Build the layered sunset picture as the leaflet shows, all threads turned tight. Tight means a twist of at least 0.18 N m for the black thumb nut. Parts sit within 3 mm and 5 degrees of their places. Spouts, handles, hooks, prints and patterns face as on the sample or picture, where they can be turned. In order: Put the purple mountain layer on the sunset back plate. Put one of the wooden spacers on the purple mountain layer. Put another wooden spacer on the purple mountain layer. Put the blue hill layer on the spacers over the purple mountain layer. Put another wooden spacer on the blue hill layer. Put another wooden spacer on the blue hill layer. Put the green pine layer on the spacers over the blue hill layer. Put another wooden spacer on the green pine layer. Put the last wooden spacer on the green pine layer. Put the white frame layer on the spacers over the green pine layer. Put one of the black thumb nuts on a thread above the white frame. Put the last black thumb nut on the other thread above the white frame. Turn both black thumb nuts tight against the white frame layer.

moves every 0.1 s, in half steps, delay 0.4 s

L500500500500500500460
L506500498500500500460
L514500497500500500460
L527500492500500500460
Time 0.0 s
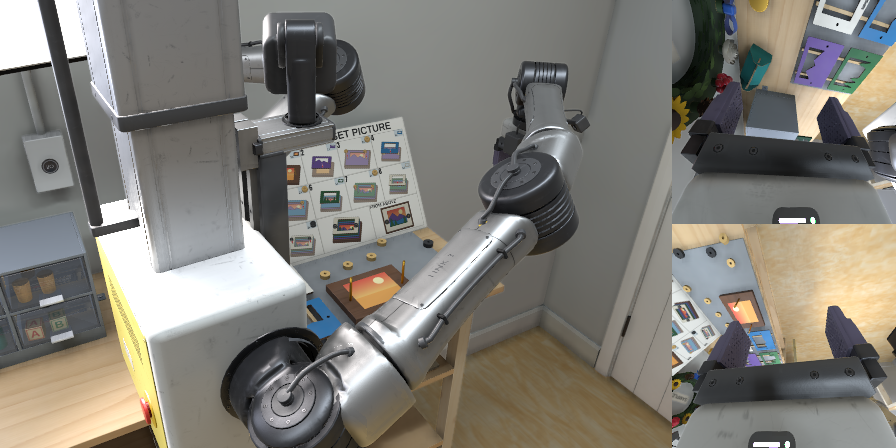C531 R586620489500600500551500414094e561588412 L422625529500600500551500414094e500577505

L538500488500500500460
L548500485500500500463
L552500485
L548500487
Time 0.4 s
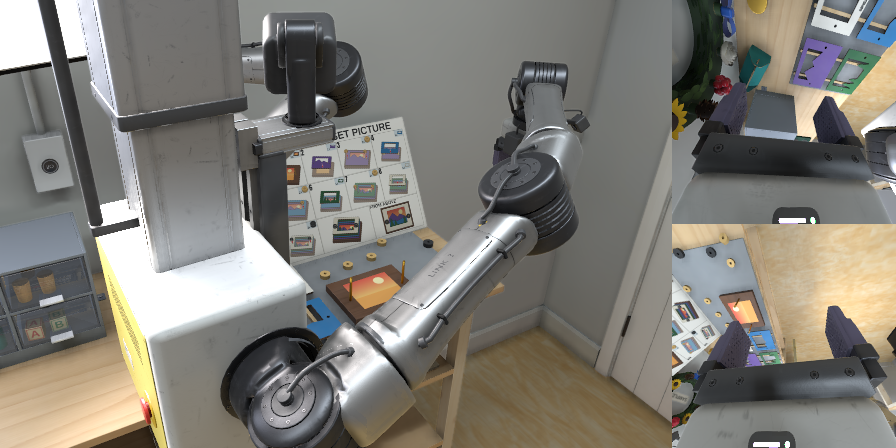C531 R586620489500600500551500414094e561588412 L425625528500600500551500414074e503578502

L541500489
L529500492
L516500496
hold
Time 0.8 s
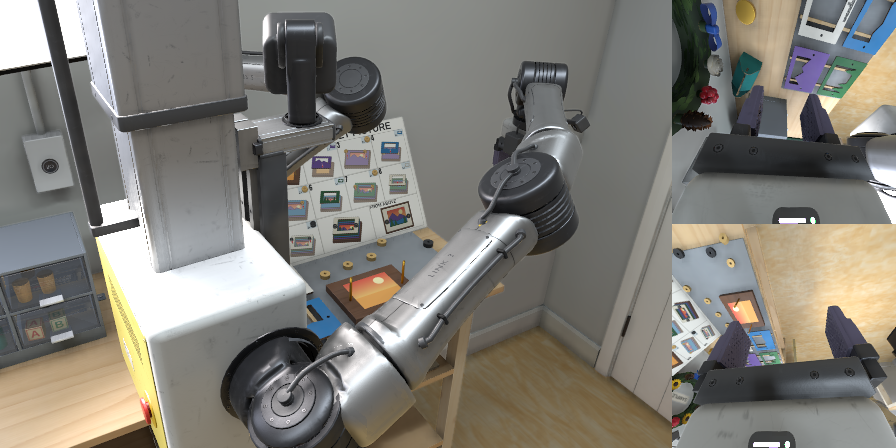C531 R586620489500600500551500414094e561588412 L436625525500600500551500414038e511583493

hold
L500500500
hold
R499502503503500501500
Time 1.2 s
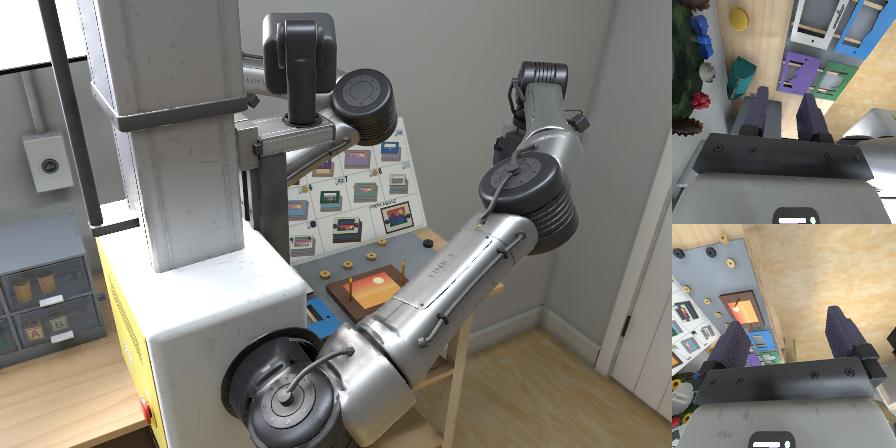C531 R586620489500600500551500414094e561588412 L440625524500600500551500414037e514585489

R495506508506502504500
R490510512510504509500
R487512516513506512500
R483514519517508517500e514508486
R479516525522510520500e516506486
R474514529524514525500e519514482
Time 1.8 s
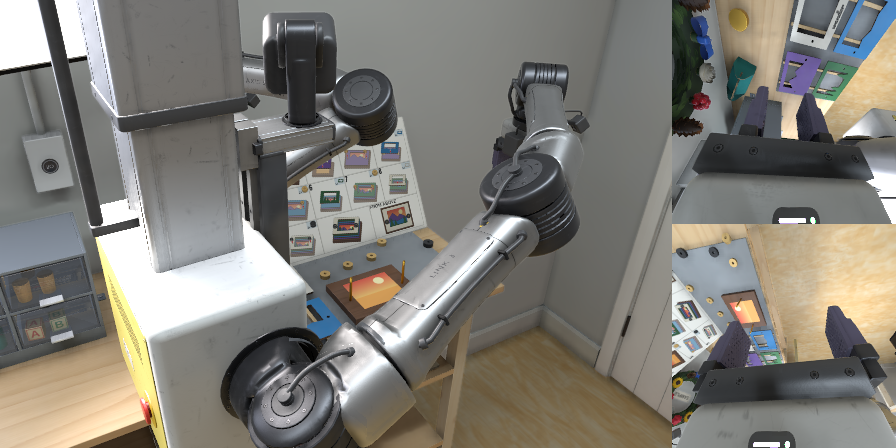C531 R585621489499600502550502414094e562589412 L440625524500600500551500414037e514585489

R469512531526516531500e522520479
R465506532528520535500e525520476
R465500532530524540500e528524473
R465492532530526547500e528526471
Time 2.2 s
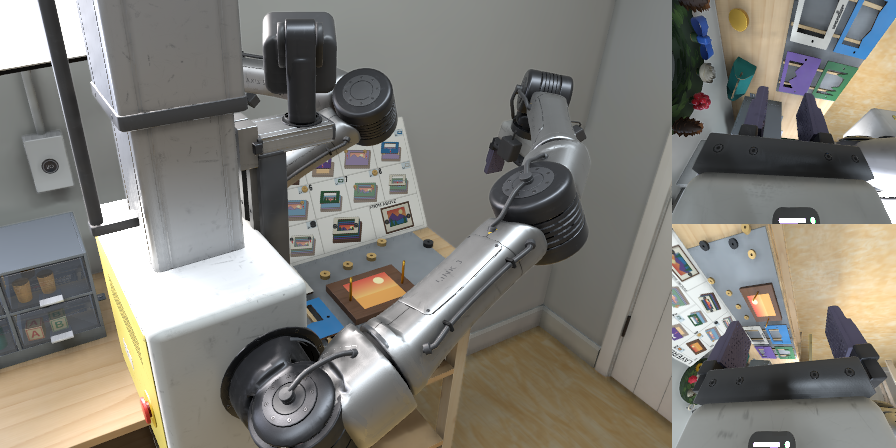C531 R581624494487598515544519412094e565590409 L440625524500600500551500414037e514585489

R466484529530530553500e529528468
R467474527528534558500e529530464
R474466522524538566500e531534461
R485458518522540571500e529536457
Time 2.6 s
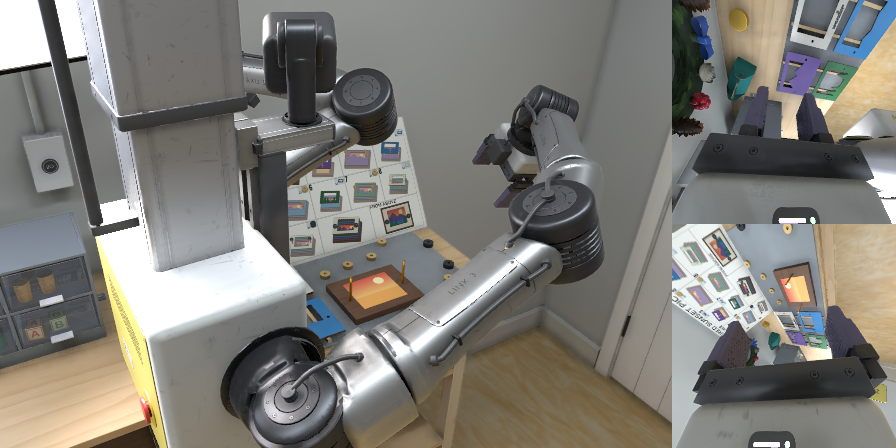C531 R574625501467587538522546414094e570595404 L440625524500600500551500414037e514585489

R496454512519542576500e528536456
R508450504515542582500e527540452
R523452494513544587500e527538452
R538458486508544593500
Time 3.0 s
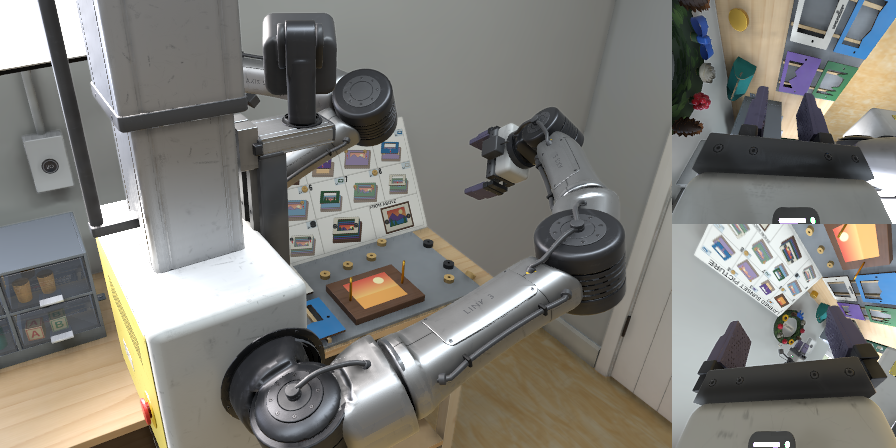C531 R567620507448557564477562425094e576601397 L440625524500600500551500414037e514585489

R550466480503544597500
R560478472500542598500
R567494463498542599500
R568512454494542600500
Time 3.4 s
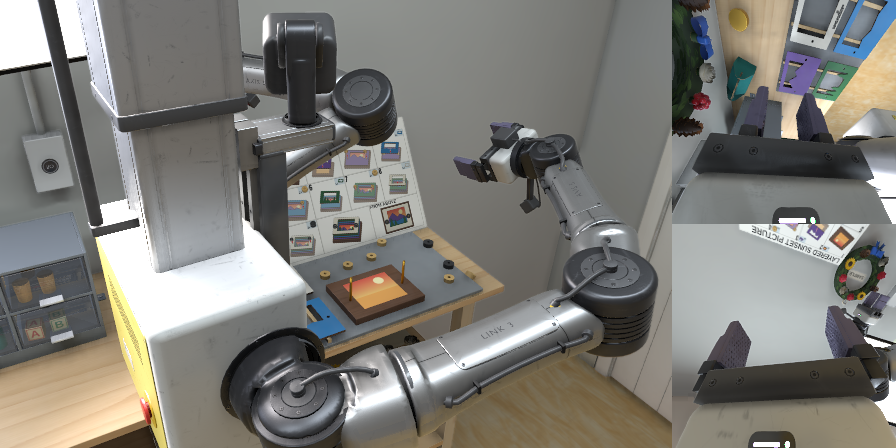C531 R569610508451517585423538448094e582609387 L440625524500600500551500414037e514585489

R566532446490540600500
R561550439487540598500e508540442
R553564434484540597500e505544443
R542580427481538594500e501540440
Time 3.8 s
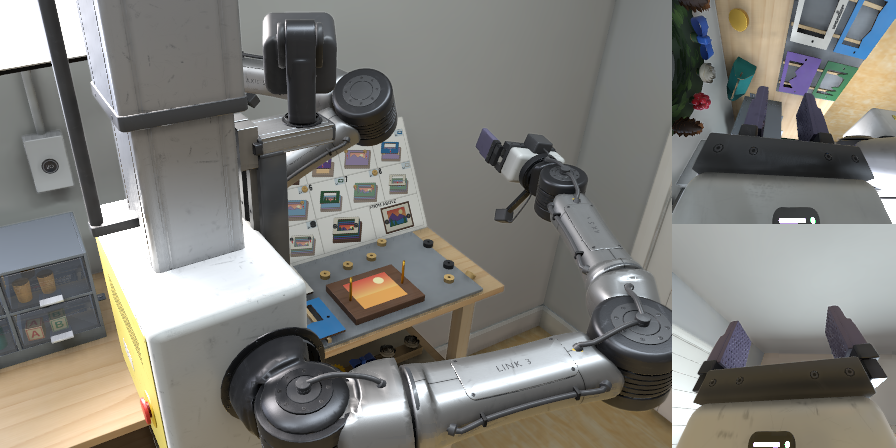C531 R581605502480490598407470478094e586619375 L440625524500600500551500414037e514585489

R526588420478538591500e500530441
R511596413474538586500e497526439
R494598408472536581500e494530443
R480596405470536575500e492528443 L500498500
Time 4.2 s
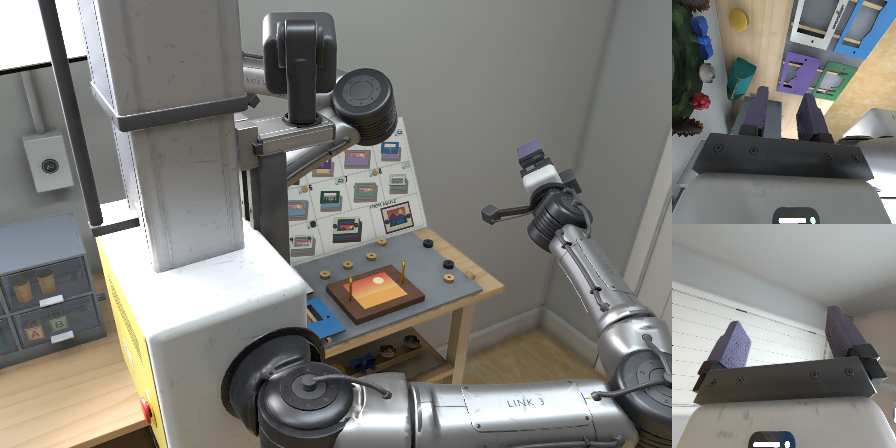C531 R594615489517499599451413507094e588627362 L440625524500600500551500414037e514585489

R468594401465534568500e491522446
R460586395463532562500e490516448
R452578392463532556500e488514449
R446570392462530548500e487516452
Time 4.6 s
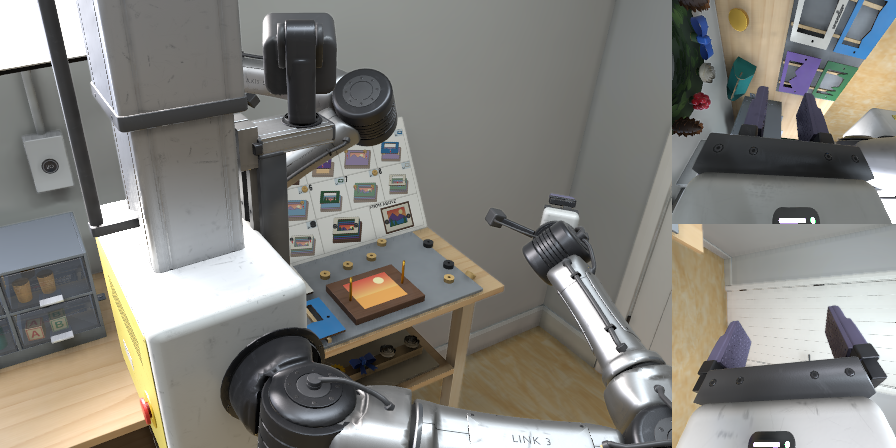C531 R597635470533534588519406529094e588634349 L440625524500600500551500414037e514585489

R443560395460528542500e488512455
R443550397461524538500e487510464
R447540400462522531500e487508464
R449532406463520526500e488504468
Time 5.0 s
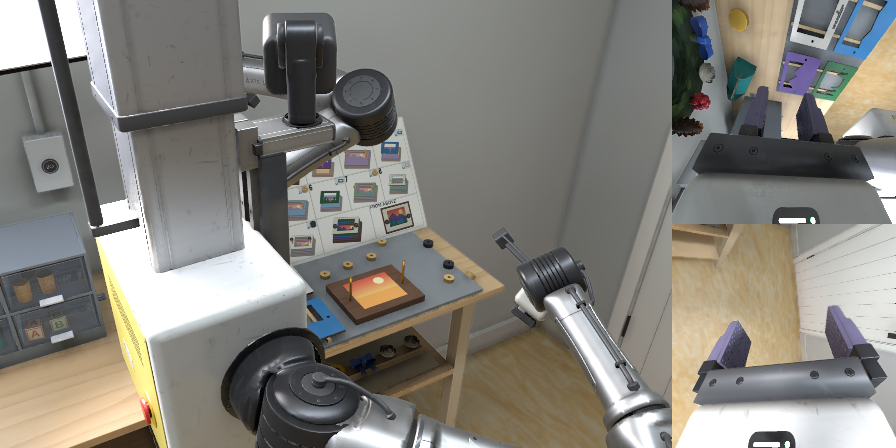C531 R589654447528570566567437539094e585638337 L440625524500600500551500414037e514585489

R454524415465516521500e489504470
R459518423468512518500e489506476
R464512430473512514500e489504481
R470508441476510511500e491502482
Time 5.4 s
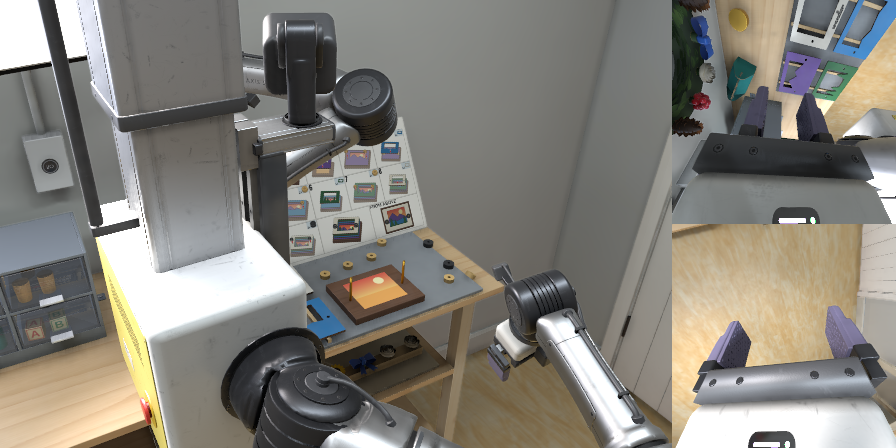C531 R576665424515591538588470537094e582641327 L440625524500600500551500414037e514585489

R476506451479506508500e493500488
R483502464483504506500e497500491
R489500474489504504500e497502491
R492500484494502500500
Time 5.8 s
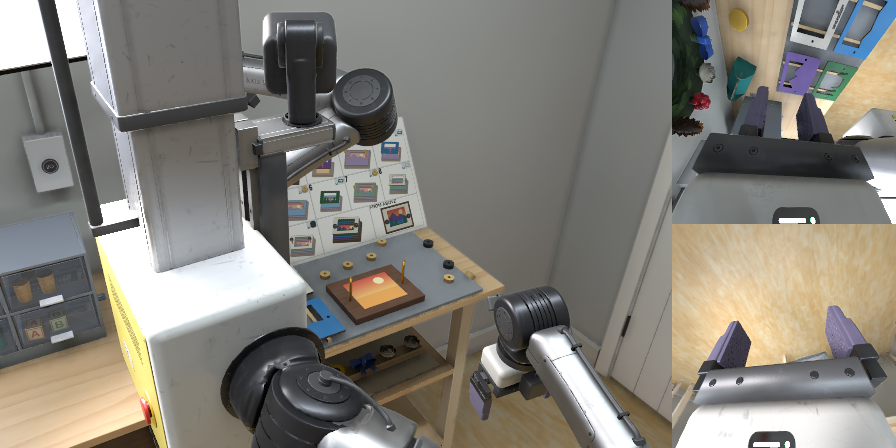C531 R566670406504599514595491531094e579642321 L440625524500600500551500414037e514585489

hold
R500502500498500501500
hold
hold
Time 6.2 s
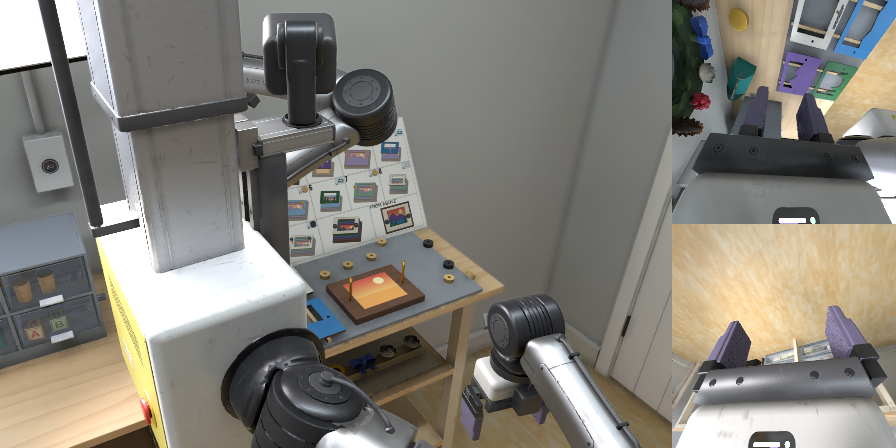C531 R562670397500600502596500527094e578642318 L440625524500600500551500414037e514585489

hold
B501500502
B503500507
B506500514
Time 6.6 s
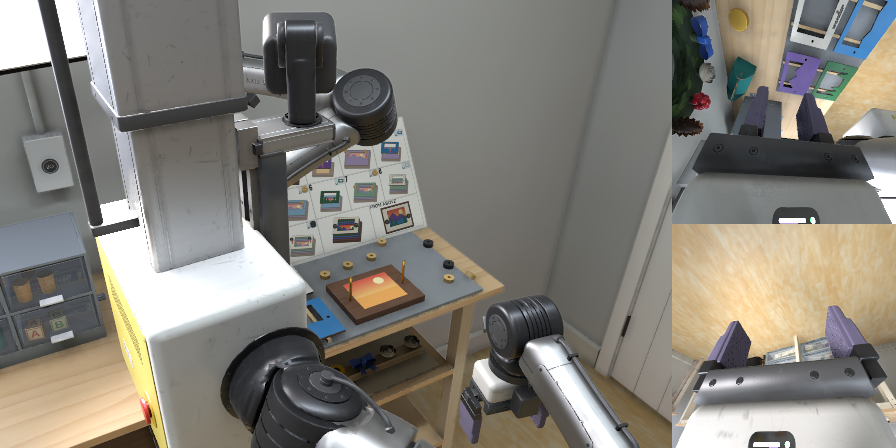C531 R562671396500600500596500527094e578642318 L440625524500600500551500414037e514585489

B509500522
B511499529
B514498535
B518498540
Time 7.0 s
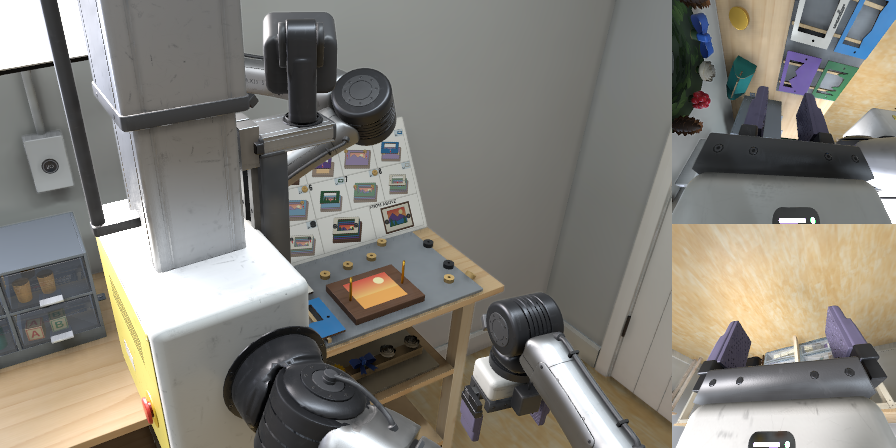C531 R562671398500600500596500528094e579642320 L439625524500600500552500415037e514585490

B521498546
B523497552
B526495558
B529493563
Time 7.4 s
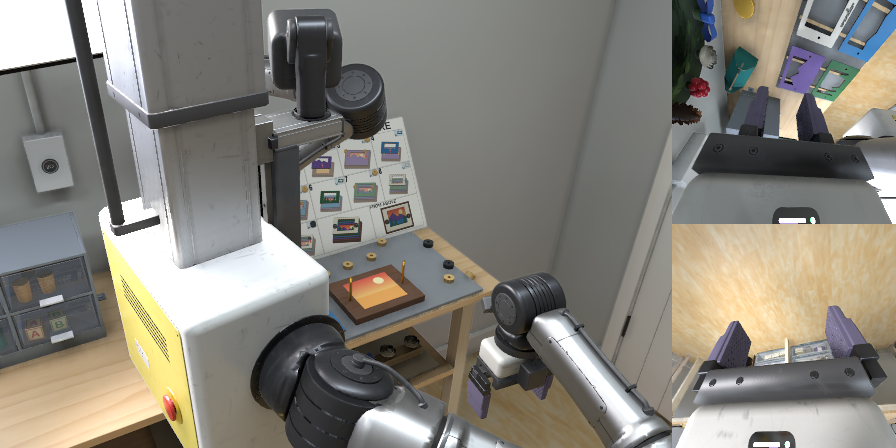C531 R567671410500600500593500537094e590642332 L433625524500600500560500420037e510585496

B532491567
B534488571
B535486574
B537483577
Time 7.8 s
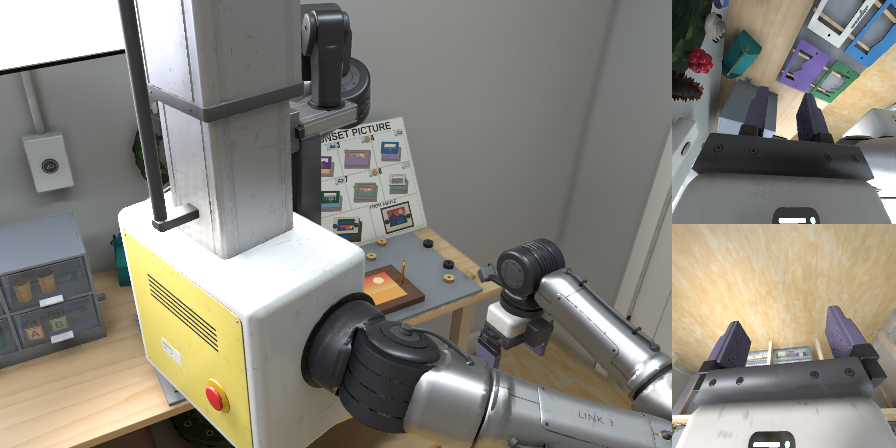C531 R574671433500600500586500552094e609642358 L423625523500600500572500431037e504585508

B538480580
B538477582
B537474583
R499500498 B535471584
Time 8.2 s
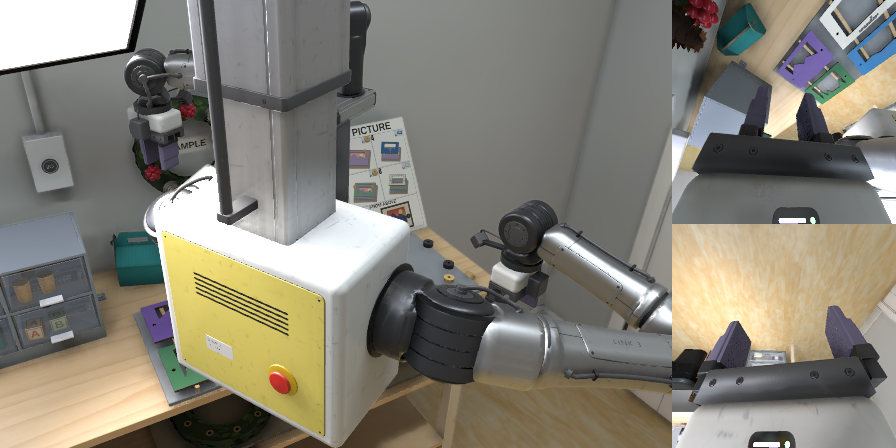C531 R582671467500600500570500571094e635642407 L413625517500600500587500450037e494585523

B534469584
B532467584
B529465583
B526465581
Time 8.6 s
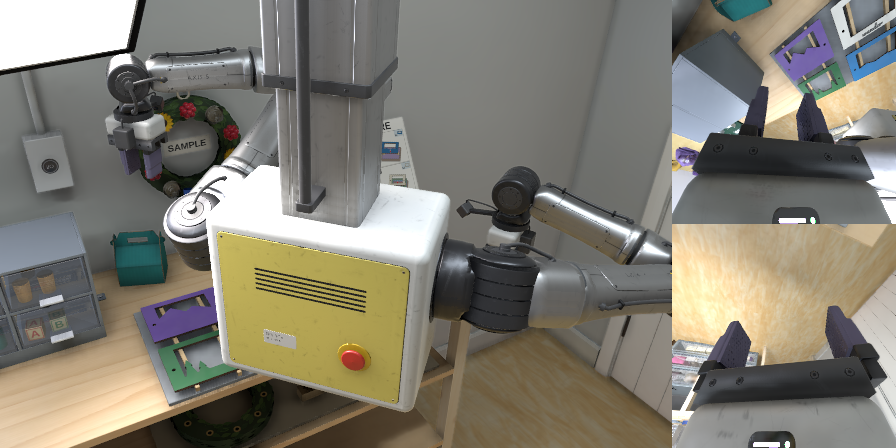C531 R585671495500600500553500585094e648642443 L409625506500600500596500471037e488585530

B523465579
B519465576
B516466573
B514468570
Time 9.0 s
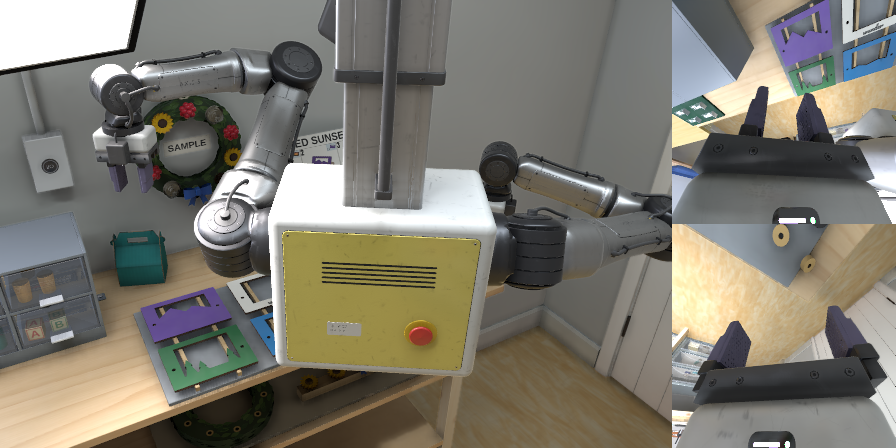C531 R583670523500600500530500595094e657642489 L410625490500600500600500496037e480585533

B511470566
B508472561
B506475556
B504478551
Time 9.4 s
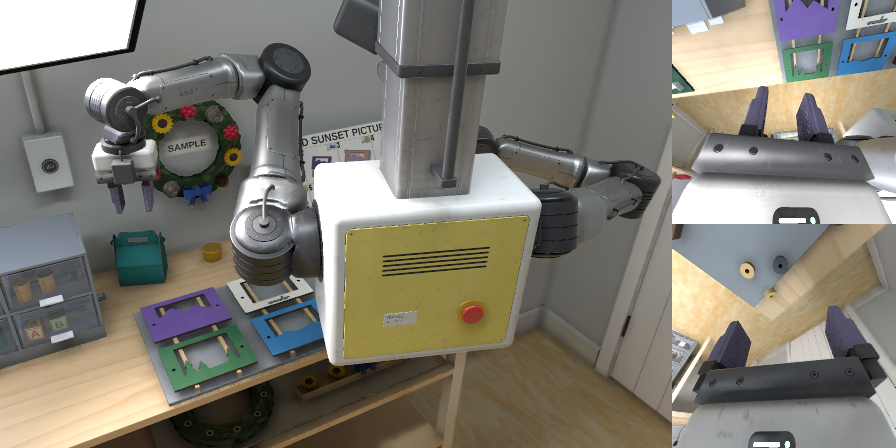C531 R577671543500600500507500600094e656642528 L416625472500600500598500519037e474585530

B503481546
B502483540
B501486533
B501489526
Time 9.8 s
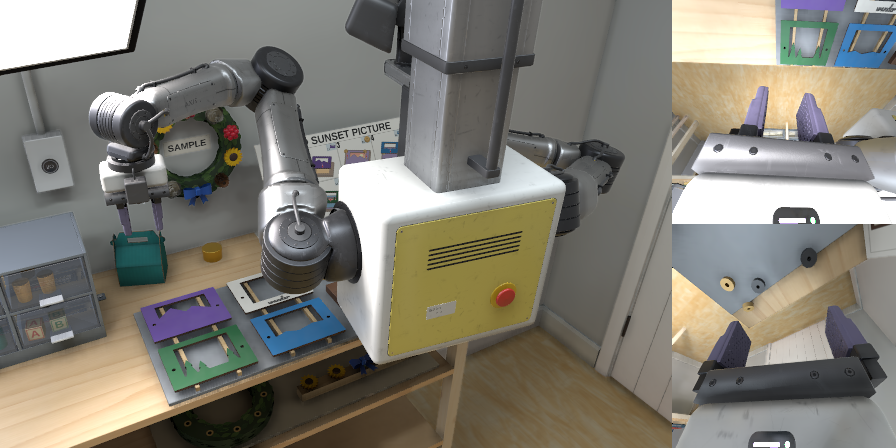C531 R569670555500600500489500599094e650642556 L424625455500600500593500536037e470585524

B500492519
B499495513
B500498506
hold
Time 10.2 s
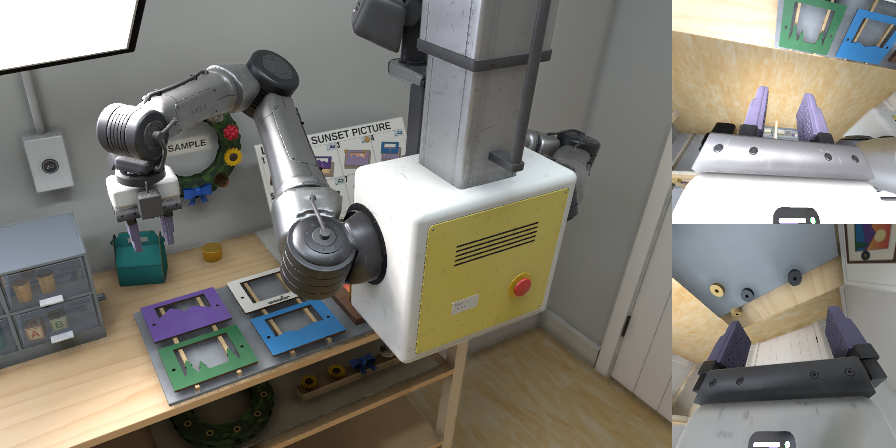C531 R563671561500600500478500597094e642642572 L431625445500600500588500547037e468585517

hold
hold
hold
hold
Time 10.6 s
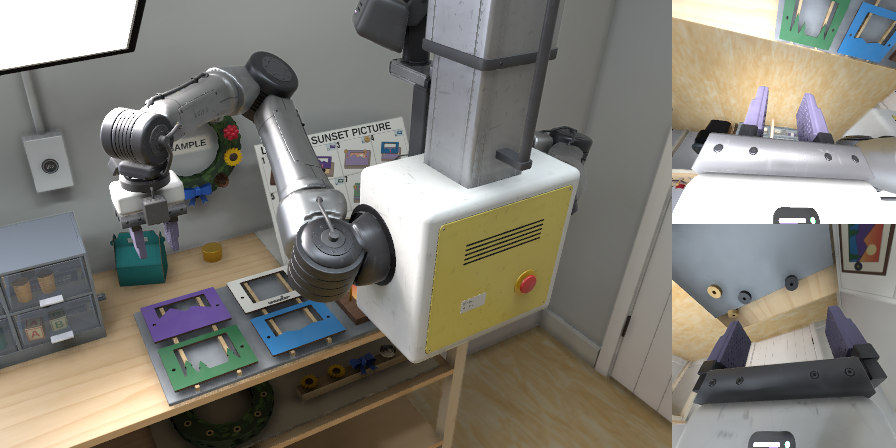C531 R561671562500600500474500597094e640642577 L433625442500600500587500550037e468585515

hold
hold
L500498500
Re502496499 L500494500e500494500
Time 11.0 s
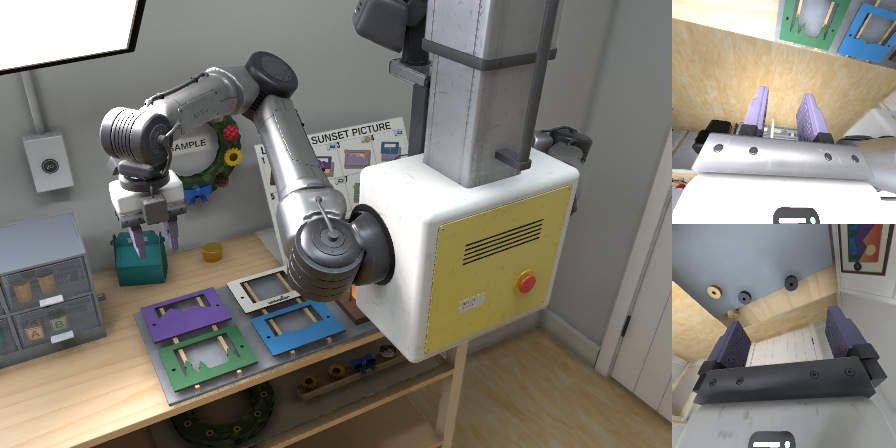C531 R561671562500600500474500597094e640642577 L432625442500600500587500550037e468585515

L500490500e500490500
R500502500e503494497 L500488500e500486500
Re503494497 L500486500e500486500
Re503490497 L500484500e500484500
Re503488497 L500482500e500480500
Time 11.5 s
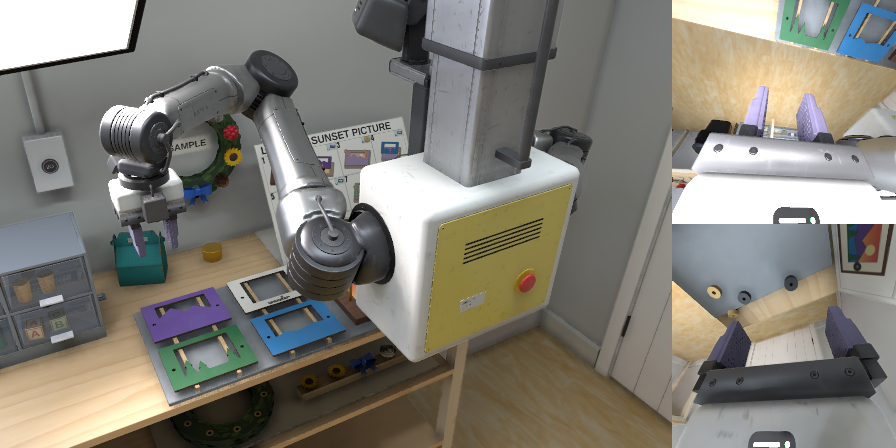C531 R561670562500600500474500597094e640642577 L432624442500600500587500550037e468584515

Re503488497 L500478500e500478500
Re502488495 L500476500e500476500
Re502486495 L500474500e500474500
Re504482494 L500470500e500470500
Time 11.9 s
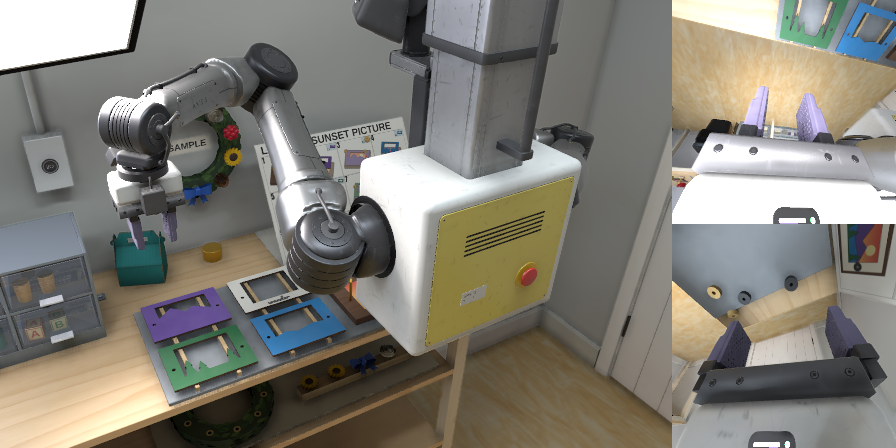C531 R561671562500600500474500597094e640640576 L432621442500600500587500550037e468581515

Re504482494 L500468500e500468500
Re504480494 L500466500e498466501
Re504480494 L500466500e498466501
Re504478494 L500464500e500464500
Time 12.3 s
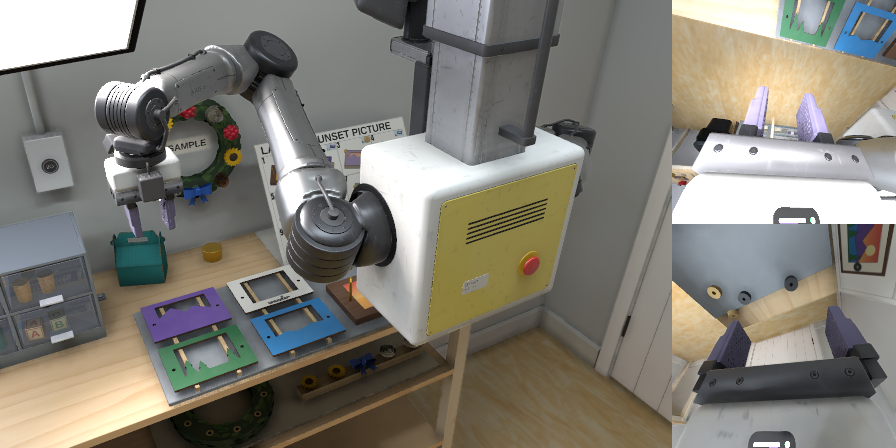C531 R561671562500600500474500597094e641637576 L432615442500600500587500550037e468576515

R500502500e504478492 L500462500e500462500
Re504476492 L500460500e500458500
Re502474493 L500460500e500458500
Re502476493 L500458500e500458500
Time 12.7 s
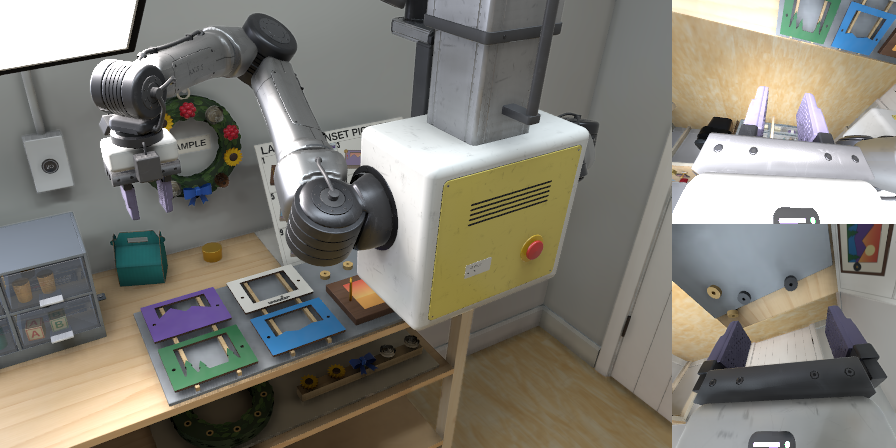C531 R561671562500600500474500597094e642633574 L432608442500600500587500550037e468568515

Re502476493 L500456500e500458500
Re502474493 L500454500e502456499
Re502474493 L500454500e502456499
Re500476494 L500454500e502456499
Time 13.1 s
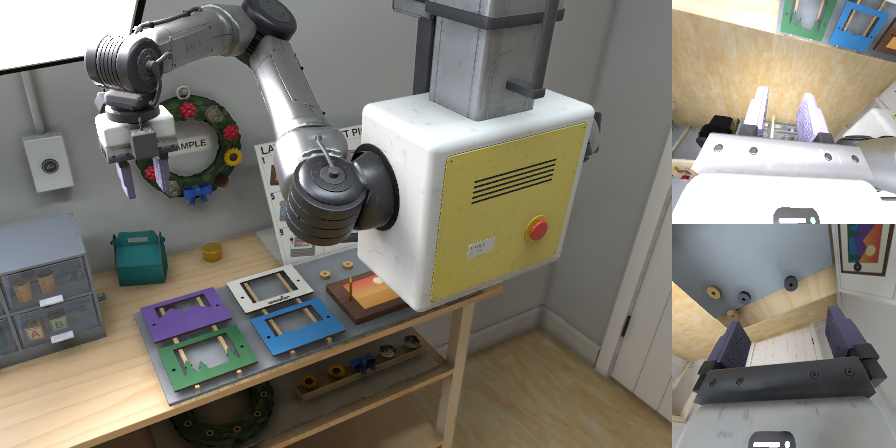C531 R561671562500600500474500597094e642628573 L432599442500600500587500550037e468560515

Re500476494 L500454500e502458499
Re500476494 L500458500e500460500
Re500476494 L500460500e500460500
Re498476494 L500462500e500460500
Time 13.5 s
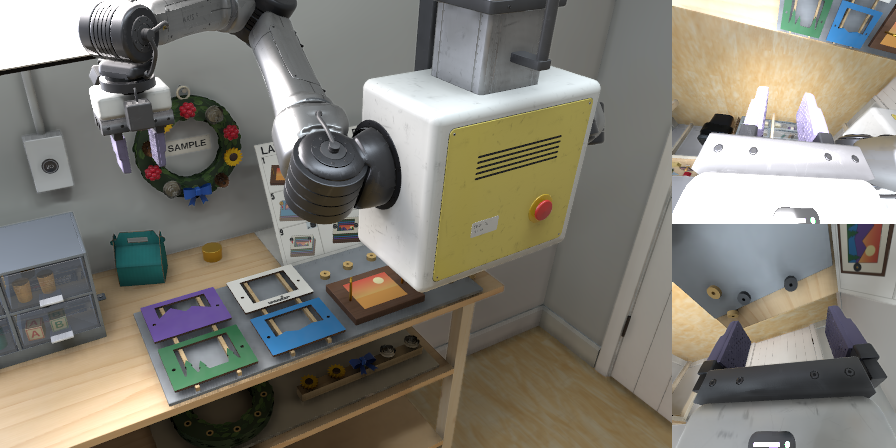C531 R561671562500600500474500597094e642622571 L432589442500600500587500550037e468550515

Re498476494 L500462500e500462500
Re498476494 L500462500e498462501
Re497476492 L500460500e500460500
Re497476492 L500458500e500458500
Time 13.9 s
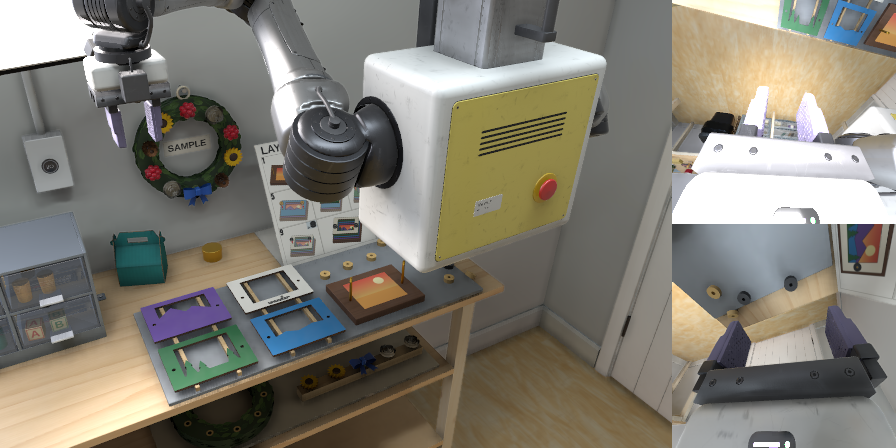C531 R561671562500600500474500597094e642617570 L432579442500600500587500550037e468541515

Re495474493 L500460500e500458500
Re495474493 L500458500e500458500
Re495474493 L500458500e500458500
Re495474493 L500458500e500458500
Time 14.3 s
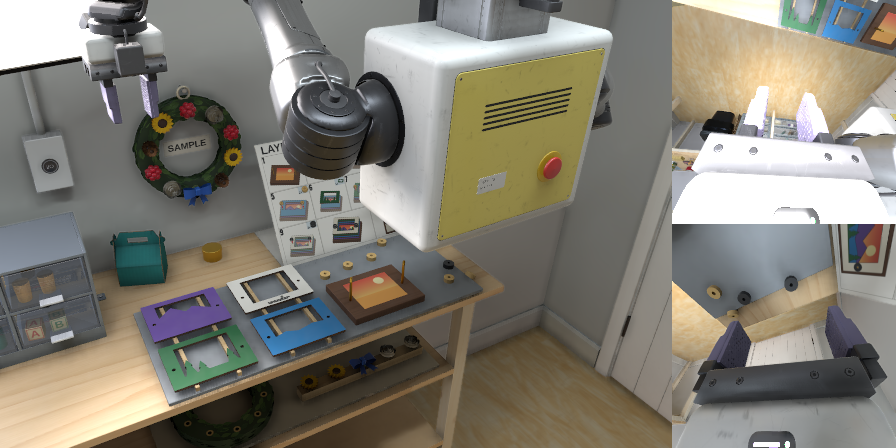C531 R561671562500600500474500597094e642612569 L432571442500600500587500550037e468532515

Re495474493 L500460500e498460501
Re493474494 L500462500e498460501
Re493474494 L500464500e498460501
R500498500e493476494 L500466500e498462501
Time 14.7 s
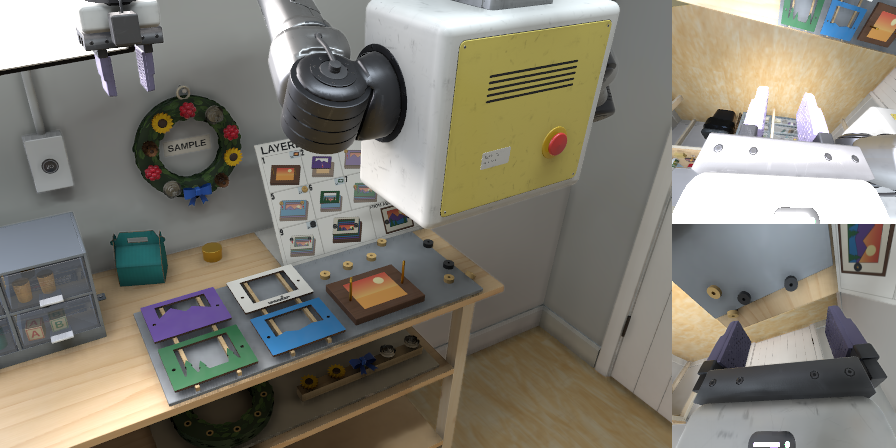C531 R561671562500600500474500597094e641605567 L432560442500600500587500550037e468521515

R498492501e503498501 L500498500
hold
L501500502
hold
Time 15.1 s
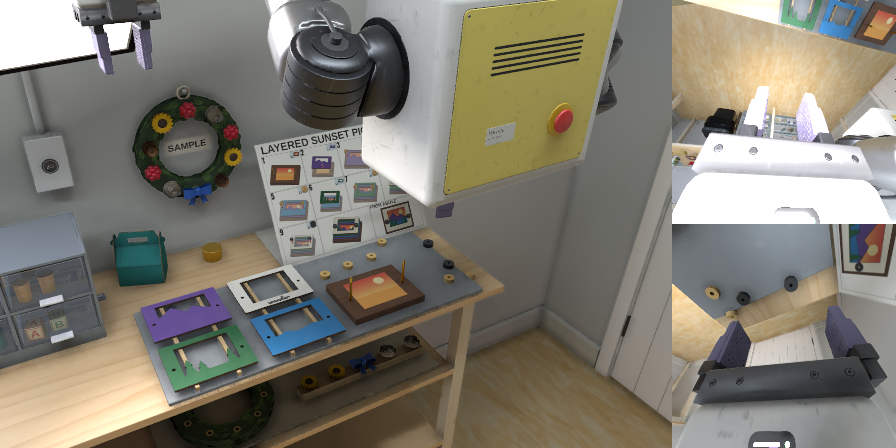C531 R562675562500600500474500597094e639603565 L432556442500600500587500550037e468516515

R499500498
L500500500
L498512501500502500500
L494528502500506500500
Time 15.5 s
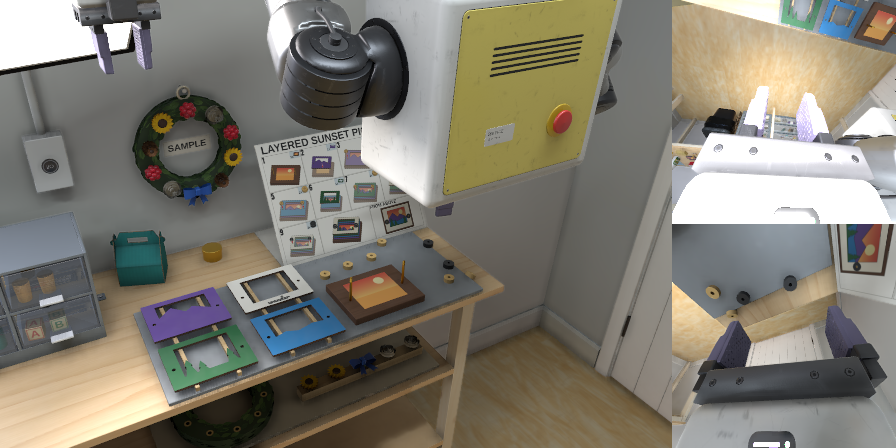C531 R562671562500600500474500597094e640601566 L433555442500600500587500550037e468515515

L489554506500512500500
L484576508500518500500
L482588509500520500500
L481594507500522500500
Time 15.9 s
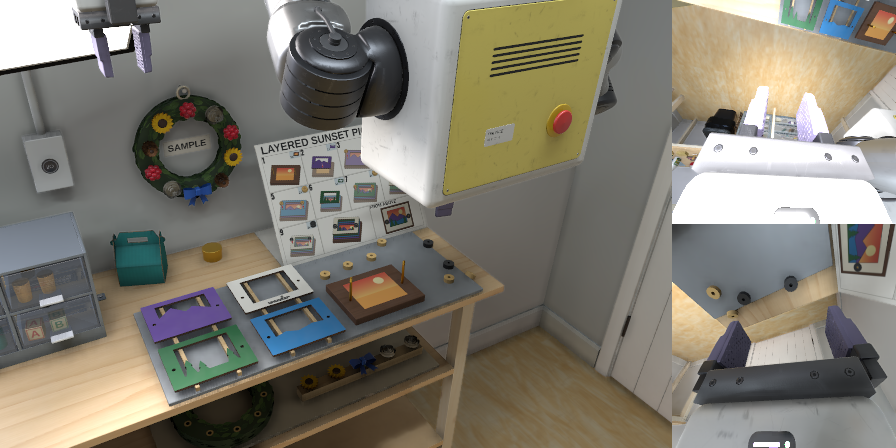C531 R561671562500600500474500597094e640601566 L432557442500600500587500549037e468516515

L479596508500522500500
L480596509500522500500
L482596509500522500500
L482596509501522502500
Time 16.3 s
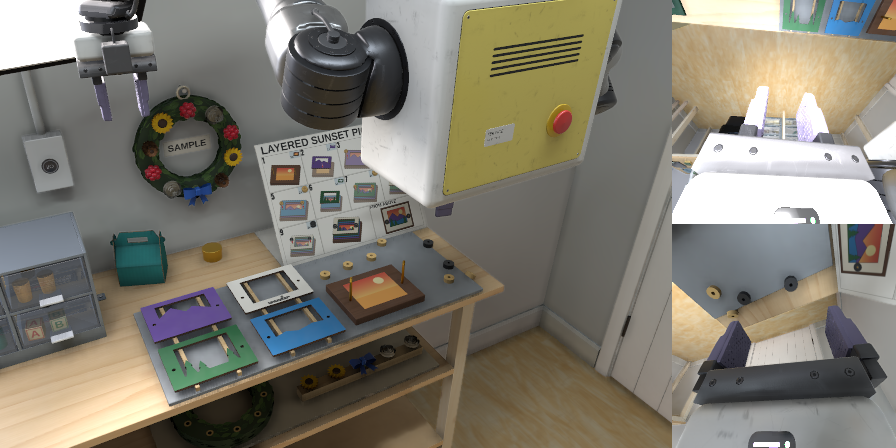C531 R561671562500600500474500597094e640601566 L429574444500600500593500536037e464523517

L480596509501522502500
L480594509500522500500
L480594509500522500500
L480596509501522502500
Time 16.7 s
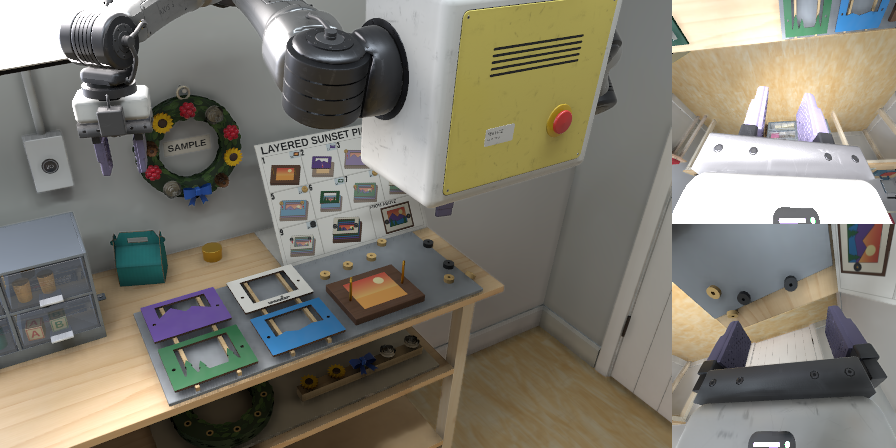C531 R561671562500600500474500597094e640601566 L424596445501600500598499520037e458535519

L480596509501522502500
L479596508500522500500
L479596508500520500500
L480594509500520500500
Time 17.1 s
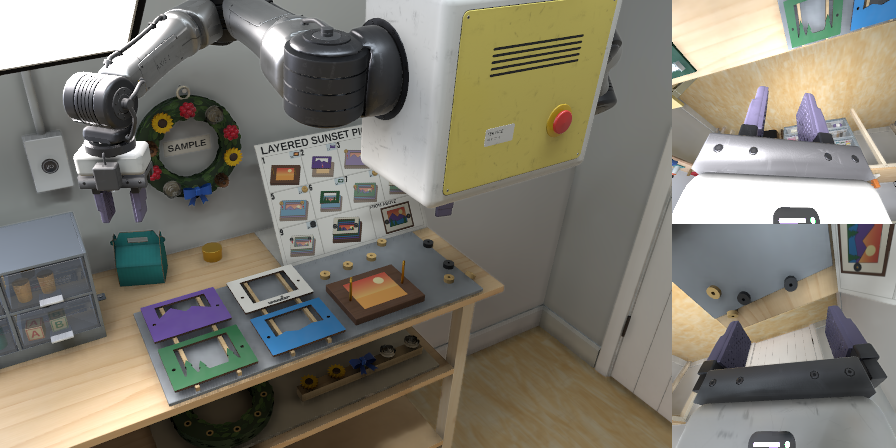C531 R561671562500600500474500597094e640601566 L420617448501600500600499503037e454550519

L482590509500522500500
L484584508501520502500
L487562505501514502500e512558491
L492536503500508500500e519552495
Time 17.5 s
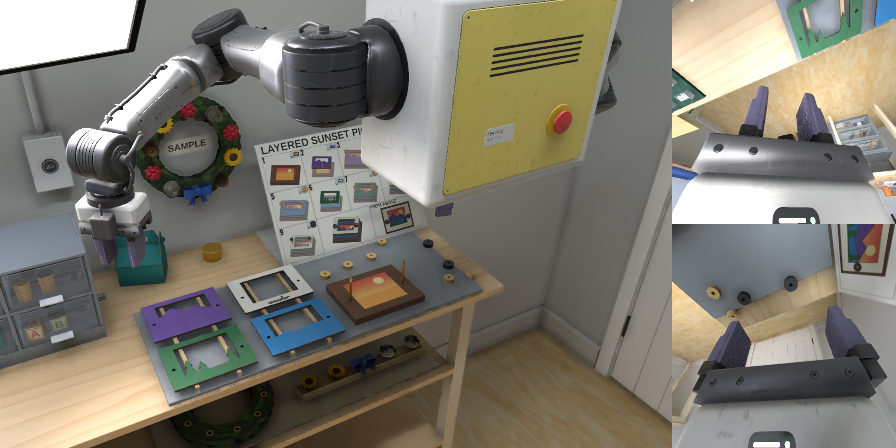C531 R561671562500600500474500597094e640601566 L416639449501600500599499487037e453566518

L497516503500504500500e516534496
hold
L498500501
hold
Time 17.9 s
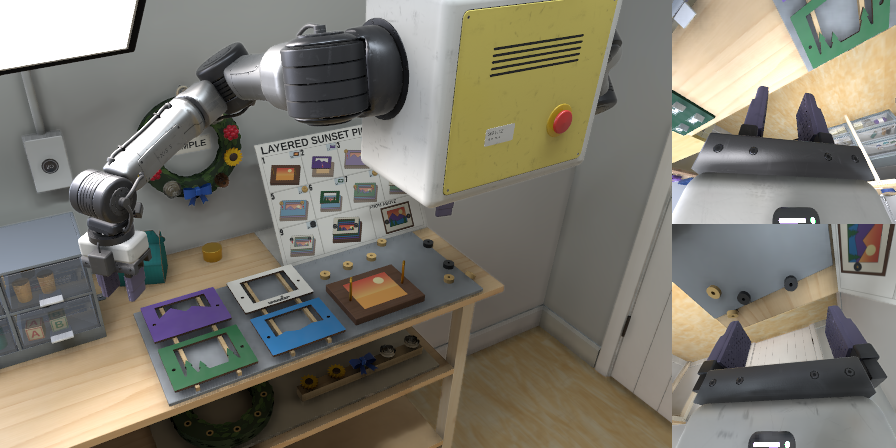C531 R561671562500600500474500597094e640601566 L412655451501600500597499474037e455584515

hold
L501500497
L499500492498498501500
L496498484496496501500e502516495
L494498477493494505500e505528492
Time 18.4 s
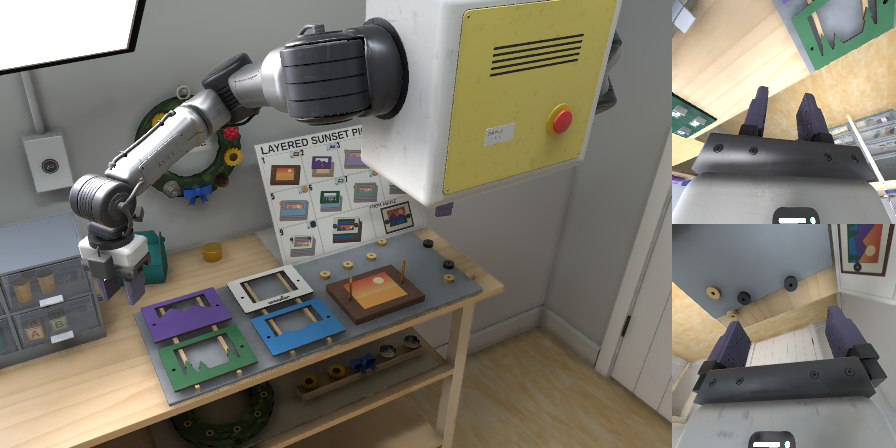C531 R561671562500600500474500597094e640601566 L412656451500600500596500474037e456585515

L491498469491492505500e507536489
L489498464491492505500e507542485
L487496460490492508500e510548481
L487494454488490509500e513556478
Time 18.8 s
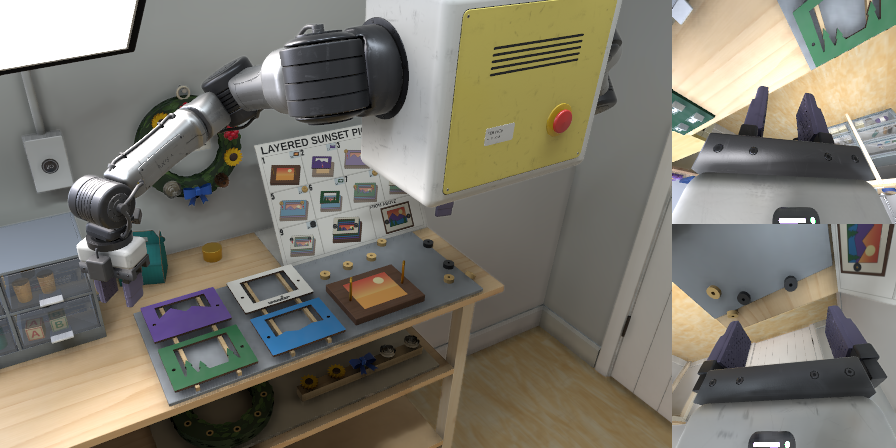C531 R561671562500600500474500597094e640601566 L412656449500600498597500476037e456587515

L487492452487488511500e516562473
L484490450485490512500e520568467
L484488450485492512500e524572461
L485486452486492514500e526572454
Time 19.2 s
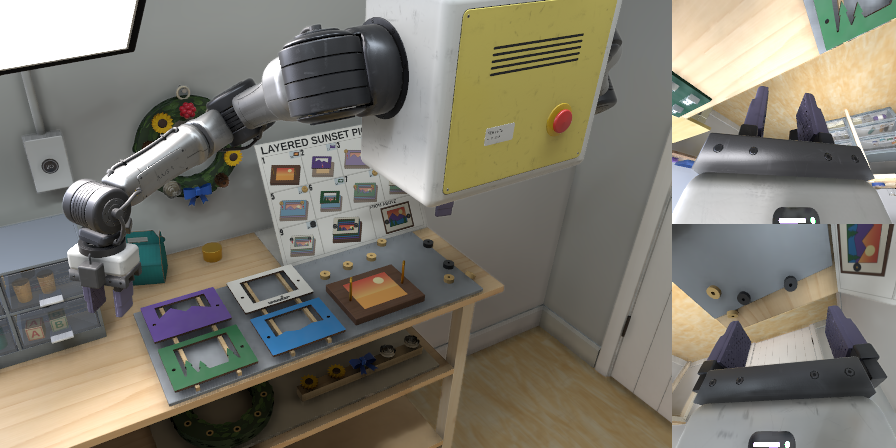C531 R561671562500600500474500597094e640601566 L409655440495599491598503482037e458596511

L484486455484492514500e530574449
L484486461486494514500e534576443
L486486469488498513500e539574437
L489488474487500511500e541572432
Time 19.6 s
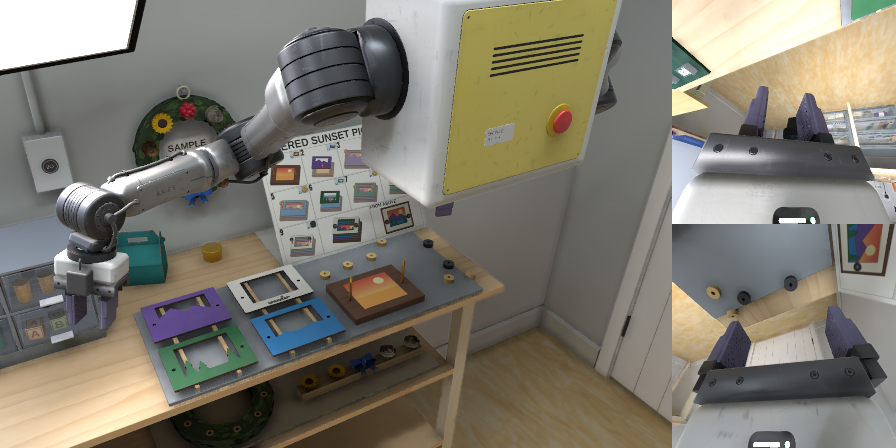C531 R561671562500600500474500597094e640601566 L406653430488597479599510489037e462610504

L493492481487502511500e545568426
L497496486488504509500e550564420
L501502496492506507500e552556415
L499512509495506510500e556550416
